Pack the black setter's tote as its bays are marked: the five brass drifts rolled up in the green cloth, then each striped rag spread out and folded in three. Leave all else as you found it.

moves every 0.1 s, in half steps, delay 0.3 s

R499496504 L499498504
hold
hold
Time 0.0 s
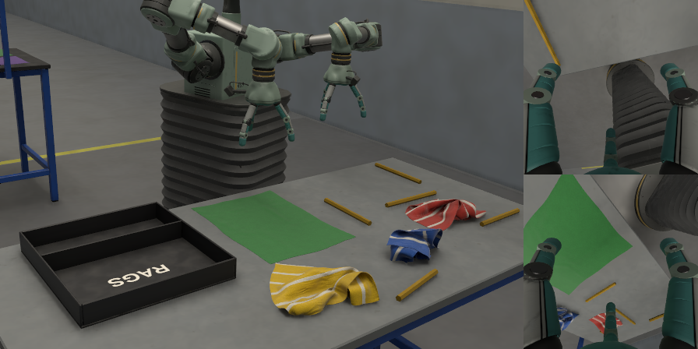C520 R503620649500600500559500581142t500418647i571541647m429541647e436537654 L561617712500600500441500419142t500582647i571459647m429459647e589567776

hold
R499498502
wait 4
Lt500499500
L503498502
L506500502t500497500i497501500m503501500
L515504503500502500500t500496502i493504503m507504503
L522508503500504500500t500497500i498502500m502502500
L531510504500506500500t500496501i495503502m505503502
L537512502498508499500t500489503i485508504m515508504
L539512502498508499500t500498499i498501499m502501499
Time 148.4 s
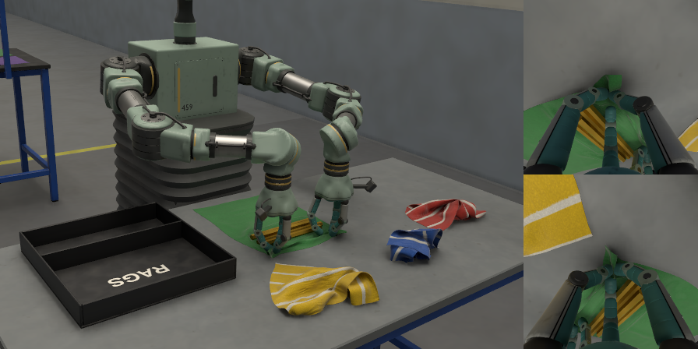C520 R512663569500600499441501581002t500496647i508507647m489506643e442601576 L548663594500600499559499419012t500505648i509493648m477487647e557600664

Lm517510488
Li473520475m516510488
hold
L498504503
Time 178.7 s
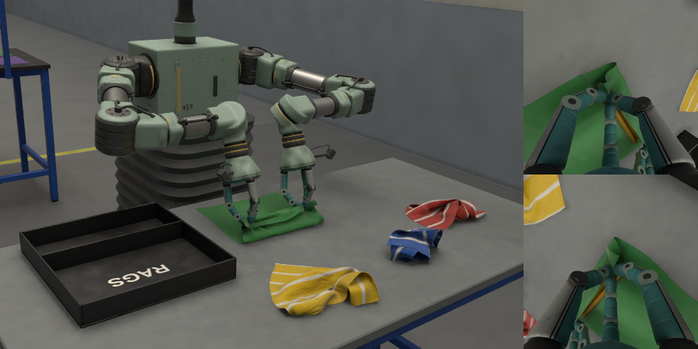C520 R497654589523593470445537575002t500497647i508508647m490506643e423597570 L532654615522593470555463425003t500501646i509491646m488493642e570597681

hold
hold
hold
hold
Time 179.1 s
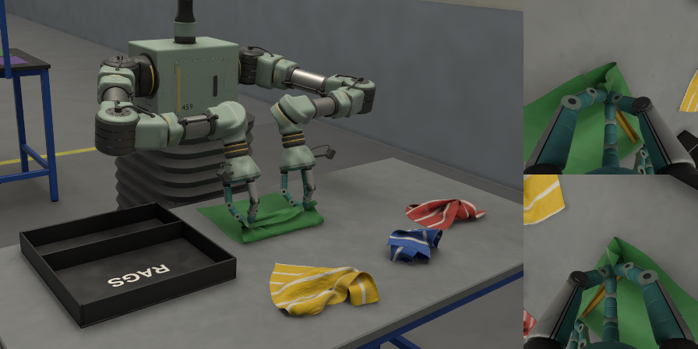C520 R497654589523593470445537575002t500497647i508508647m490506643e423597570 L532654615522593470555463425003t500501646i509491646m488493642e570597681

hold
hold
hold
hold
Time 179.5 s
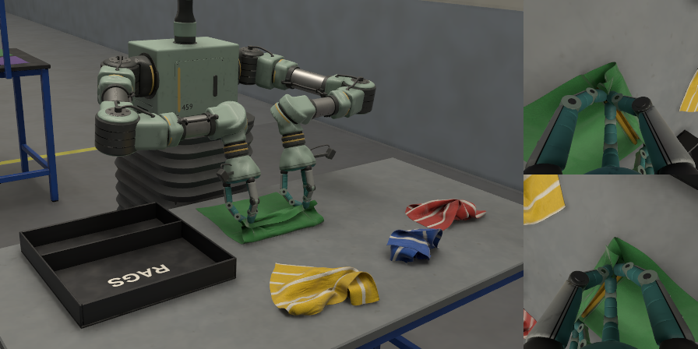C520 R497654589523593470445537575002t500497647i508508647m490506643e424597570 L532654615522593470555463425003t500501646i509491646m488493642e570597681

hold
hold
hold
hold
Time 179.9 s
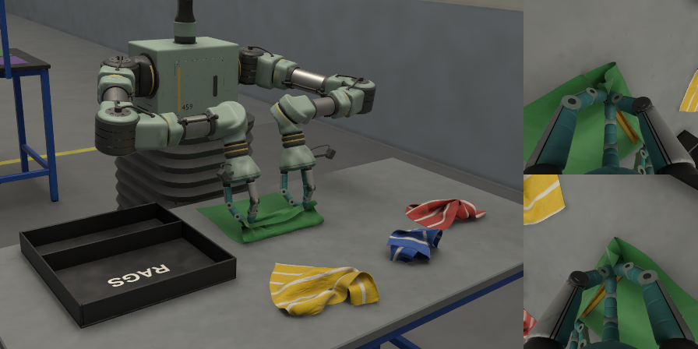C520 R497654589523593470445537575002t500497647i508508647m490506643e424597570 L532654615521593470555463425003t500501646i509491646m488493642e570597681

hold
hold
hold
hold
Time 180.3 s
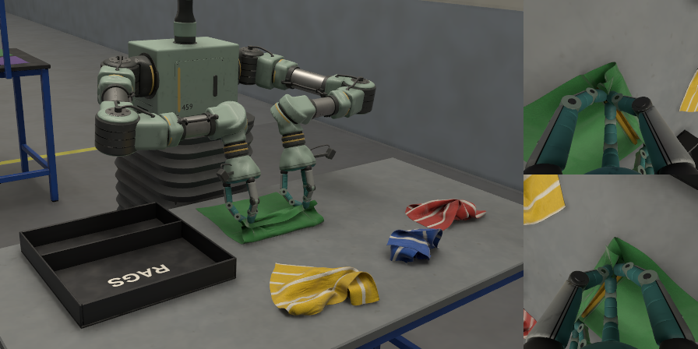C520 R497654589523593470445537575002t500497647i508508647m490506643e424597570 L532654615521593470555463425003t500501646i509491646m488493642e570597681

hold
hold
hold
hold
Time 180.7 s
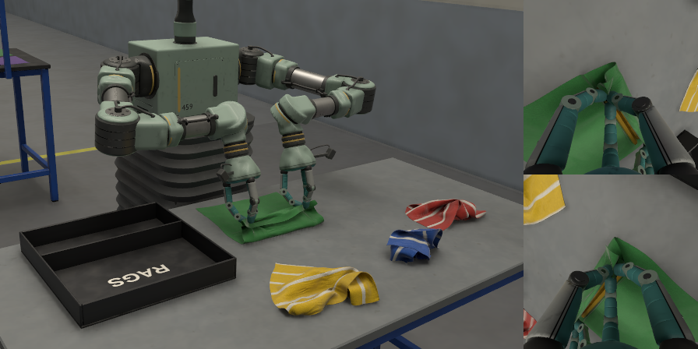C520 R497654589523593470445537575002t500497647i508508647m490506643e423597570 L532654615521593470555463425003t500501646i509491646m488493642e570597681

hold
hold
hold
hold
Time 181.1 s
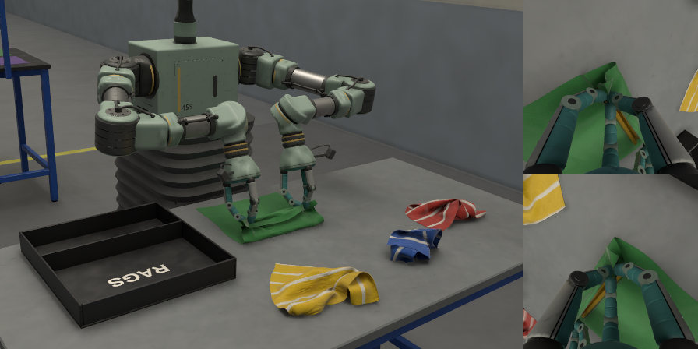C520 R497654589523593470445537575002t500497647i508508647m490506643e423597570 L532654615521593470555463425003t500501646i509491646m488493642e570597681

hold
hold
hold
hold
hold
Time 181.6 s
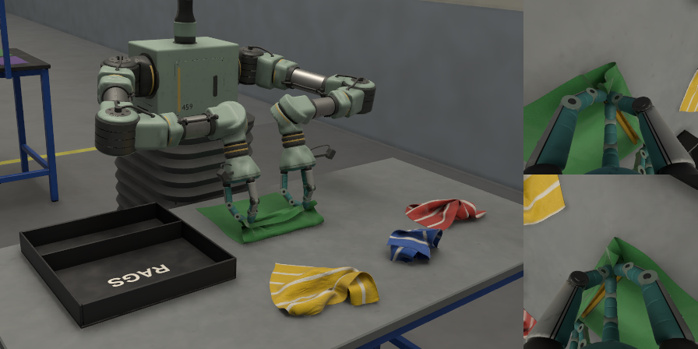C520 R497654589523593470445537575002t500497647i508508647m490506643e423597570 L532654615521593470555463425003t500501646i509491646m488493642e570597681

hold
hold
hold
hold
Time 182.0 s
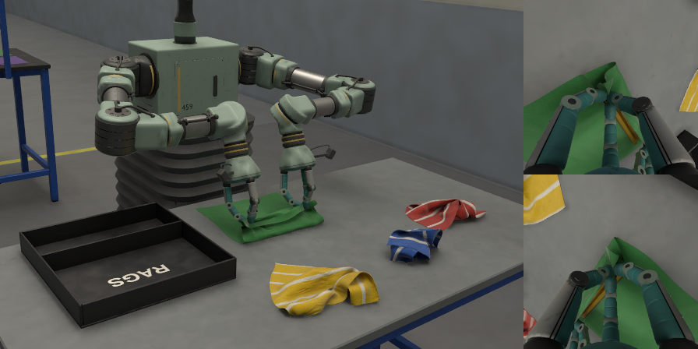C520 R497654589523593470445537575002t500497647i508508647m490506643e423597570 L532654615521593470555463425003t500501646i509491646m488493642e570597681

hold
hold
hold
hold
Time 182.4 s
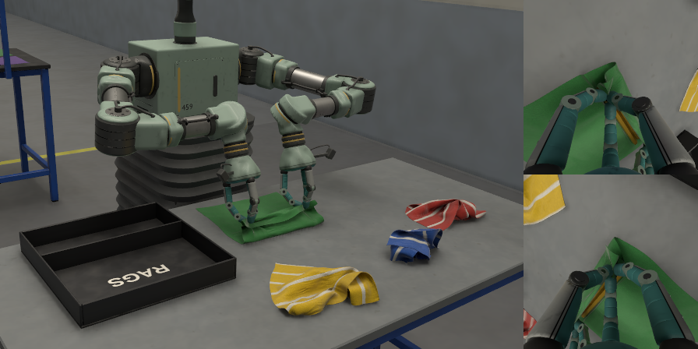C520 R497654589523593470445537575002t500497647i508508647m490506643e423597570 L532654615521593470555463425003t500501646i509491646m488493642e570597681

hold
hold
hold
hold
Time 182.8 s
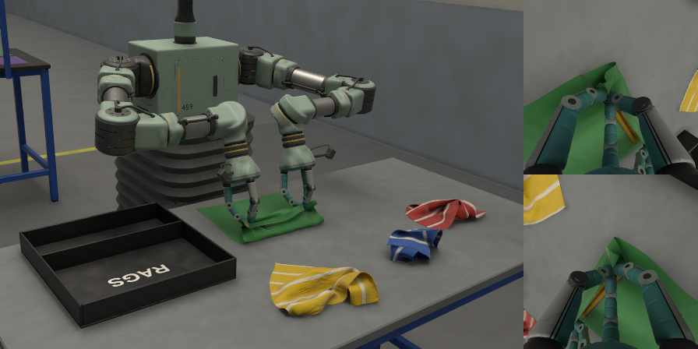C520 R497654589523593470445537575002t500497647i508508647m490506643e423597570 L532654615521593470555463425003t500501646i509491646m488493642e570597681

hold
hold
hold
hold
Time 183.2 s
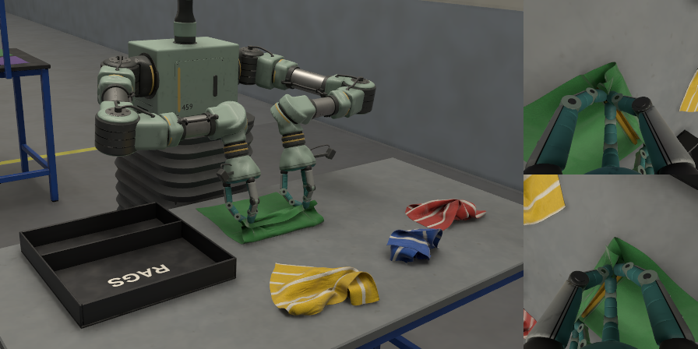C520 R497654589523593470445537575002t500497647i508508647m490506643e423597570 L532654615521593470555463425003t500501646i509491646m488493642e570597681

hold
hold
hold
hold
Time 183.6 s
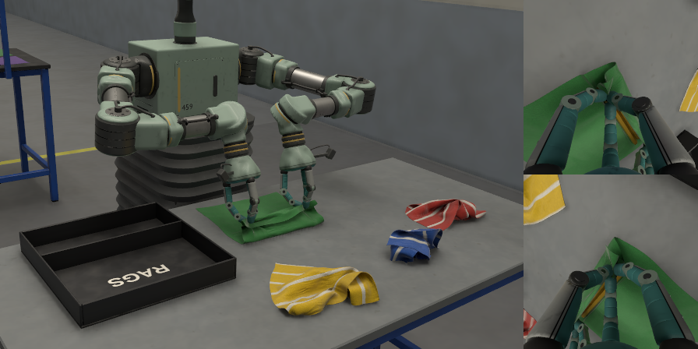C520 R497654589523593470445537575002t500497647i508508647m490506643e423597570 L532654615521593470555463425003t500501646i509491646m488493642e570597681

hold
hold
hold
hold
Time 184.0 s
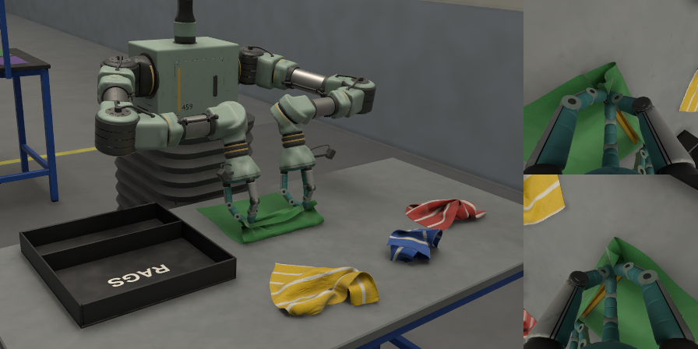C520 R497654589523593470445537575002t500497647i508508647m490506643e423597570 L532654615521593470555463425003t500501646i509491646m488493642e570597681

hold
hold
hold
hold
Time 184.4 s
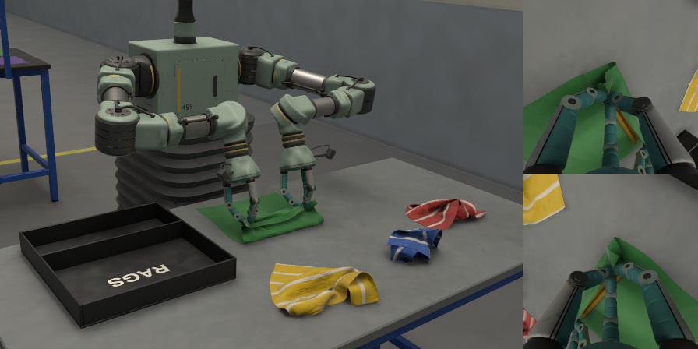C520 R497654589523593470445537575002t500497647i508508647m490506643e423597570 L532654615521593470555463425003t500501646i509491646m488493642e570597681

hold
hold
hold
hold
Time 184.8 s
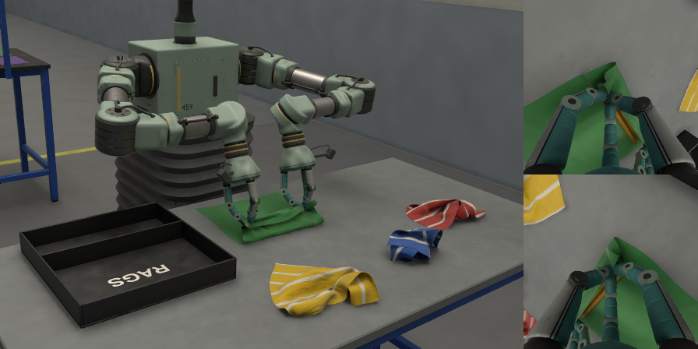C520 R497654589523593470445537575002t500497647i508508647m490506643e423597570 L532654615521593470555463425003t500501646i509491646m488493642e570597681

hold
R498498503 L498498503
R494498506 L496498507
R491498511 L493498510
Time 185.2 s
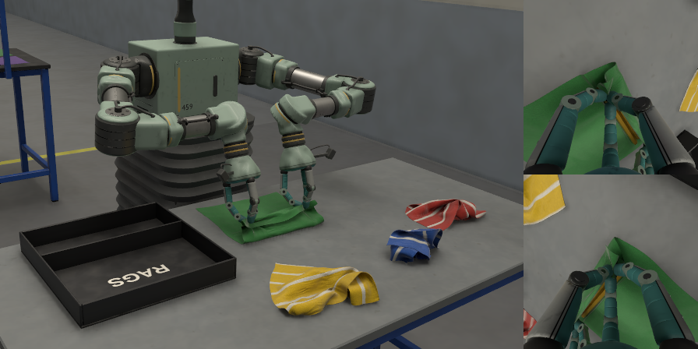C520 R497654589523593470445537575002t500497647i508508647m490506643e423597570 L532654615521593470555463425003t500501646i509491646m488493642e570597681

R489500514501500503500 L490498515
R488500518 L488500518503500499500
R487500520502500504500 L487500520
R487498520 L487500520503500502500
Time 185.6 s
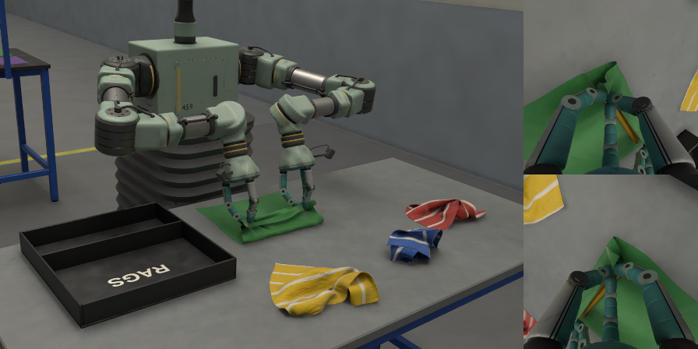C520 R496655589523593470445537575002t500497647i508508647m490506643e423597570 L532655616521593470555463425003t500501646i509491646m488493642e570597681

R485500519503502502500 L487500520
R484500521 L486500522503500502500
R484502521503502502500 L484502521
R484502521503500502500 L484502521503500502500
